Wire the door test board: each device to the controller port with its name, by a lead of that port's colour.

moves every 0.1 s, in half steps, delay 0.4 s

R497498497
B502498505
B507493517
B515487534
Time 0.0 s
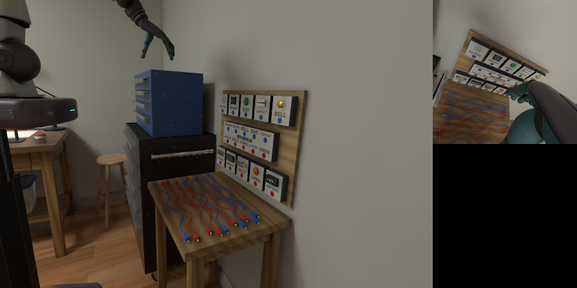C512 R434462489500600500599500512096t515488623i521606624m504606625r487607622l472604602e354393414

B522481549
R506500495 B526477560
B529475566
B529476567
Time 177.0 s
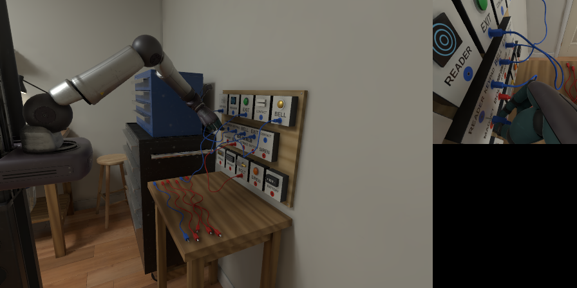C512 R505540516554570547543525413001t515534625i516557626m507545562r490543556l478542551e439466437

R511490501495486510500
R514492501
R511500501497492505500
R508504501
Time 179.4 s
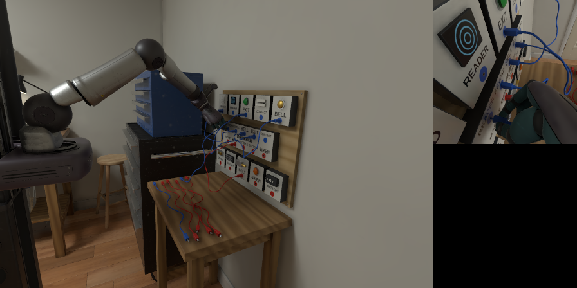C512 R509540519547574548547525415000t514536624i516556626m507545562r490543556l478542551e442469438

hold
hold
hold
hold
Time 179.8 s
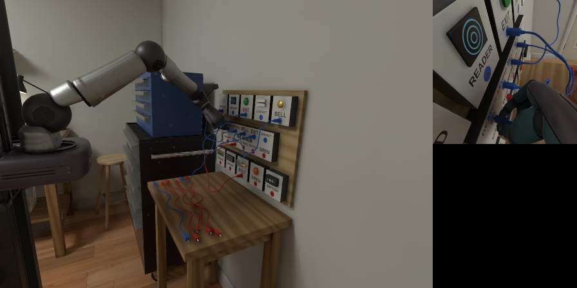C512 R510539519547574548546525415000t511537624i516558626m507545563r490543556l478542551e442471439

hold
R501498502501498502500t505518493i504479491
R496498495t502506498i501493498
R485494489t500499500i500501500
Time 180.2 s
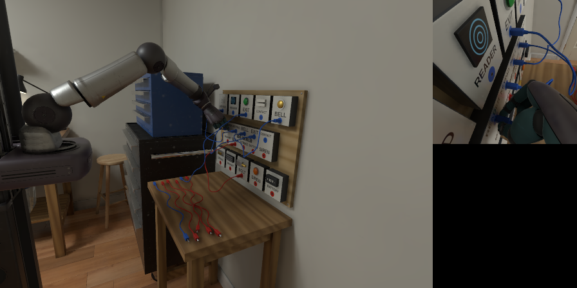C512 R511539520548574548546525415000t511538623i516558626m507545563r490543556l478542551e442471440

R467490480499498498500t500497500i499503500
R441486469499490498500t499495500i499504500
R418484457497482497500t502492500i499506499m500499505r500498504l500498504
R405492450498470494500t503494501m500499504r500499504l500499503
R396504449496460493500i499502499m500499508r500498507l501498506
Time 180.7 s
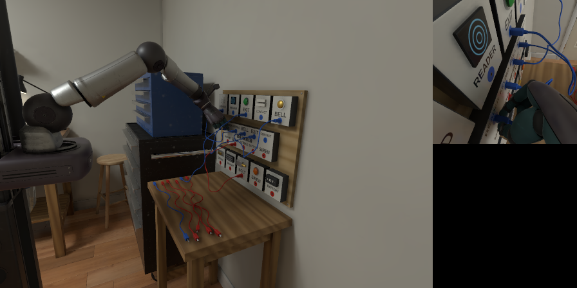C512 R511539520547574548547526415001t511536624i516561626m507545563r490543556l478542551e442469438

R395516451496454493500t502499501i500499500m500500504r500500504l501500503
R399526452496452493500i500498500m500501504r500500504l500500503e467448436
R403536454496450493500t501500500m500500502r500500502l500500502e472460445
R408546457496450493500m499500502r500500502
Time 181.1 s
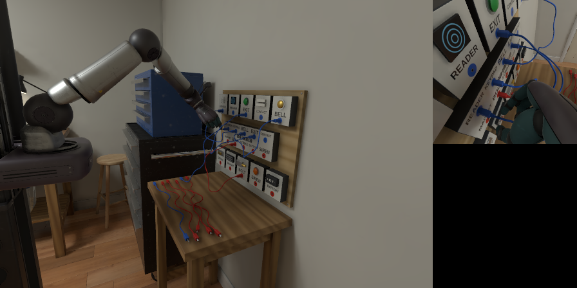C512 R498538514543574552556523421011t513529624i515566626m507544566r490542559l478541554e436458429

R414554461498448491500m499500502r500500502
R420560465498448491500m500500502l501500501
R429568469498448491500m500500502r500499501
R435574477501450492500r500499501
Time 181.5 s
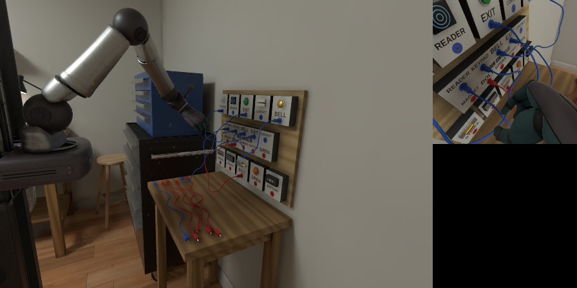C512 R481542507532573561577518438011t514529625i515565626m507544571r490541564l478540558e431450419

R442582484501450492500m500500501l500499501e558548482
R448586495503448492500
R457590505503448492500
R462592514503448492500
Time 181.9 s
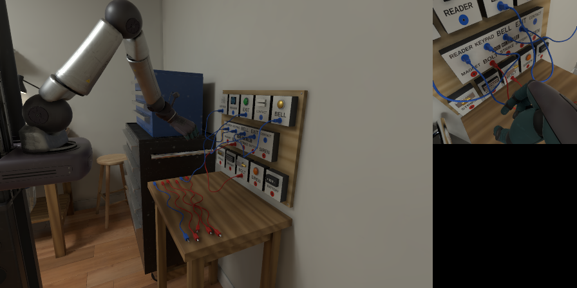C512 R468552502517573567592513462010t515529624i515565626m506544573r490541566l479540559e432450415

R470596523505448490500
R475598529505450490500
R480606533505450490500
R485610534506452492500
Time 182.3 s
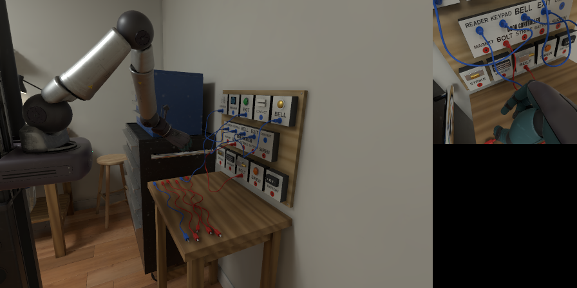C512 R460566502501572570599509490010t515529624i515565626m506544574r490540566l478539560e444462413

R488610529505460493500
R493604522505470496500e542628488
R495586512503482497500
R497568505
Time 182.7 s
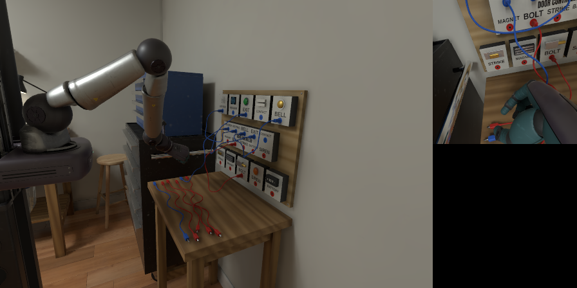C512 R456583507485570569598504518010t515529624i515565626m506544574r490540566l478539560e456482412

R498542501502496499500
hold
hold
hold
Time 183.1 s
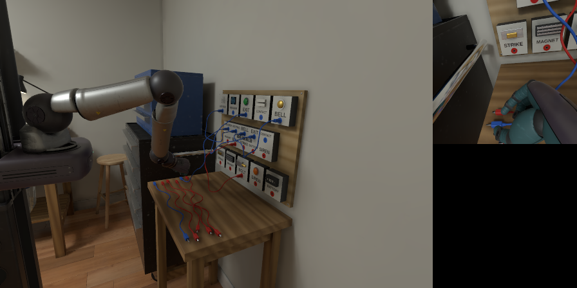C512 R454599511475569568594501534010t515529624i515565626m506544574r490540566l478539560e462500410

hold
hold
hold
R498498501
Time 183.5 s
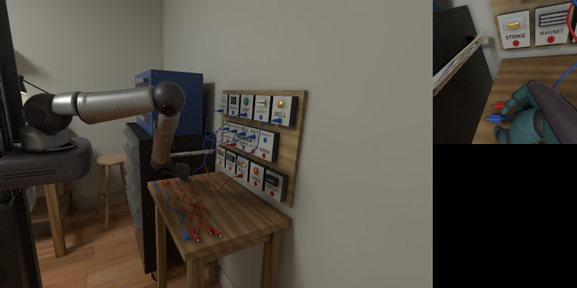C512 R454603511475569568594500535010t515529624i515565626m506544574r490540566l478539560e462503410

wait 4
R503502510499488498500
R505504522499476498500
R508506530499466498500
R508510530499464498500
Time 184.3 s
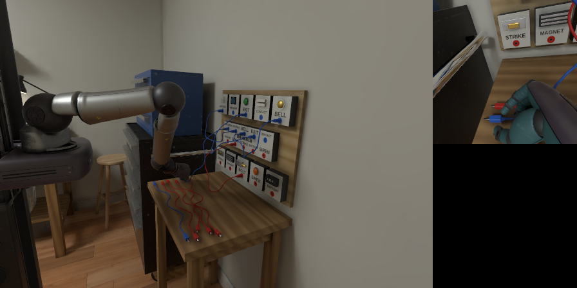C512 R454603511475569568594500535010t515529624i515565626m506544574r490540566l478539560e462503411

R507520520500474500500
R505530509
R503532503
R501524502502498499500
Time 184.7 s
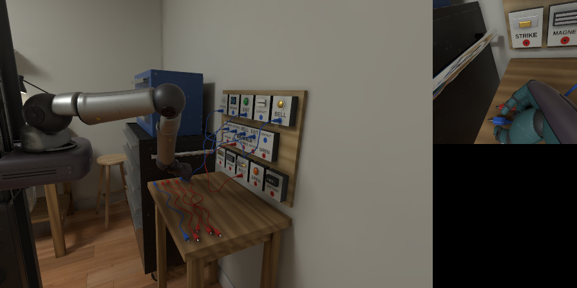C512 R455604515465570563587500549010t515529624i515565626m506544574r490540566l478539560e463506409

R501514502
hold
hold
R499502498l501500500
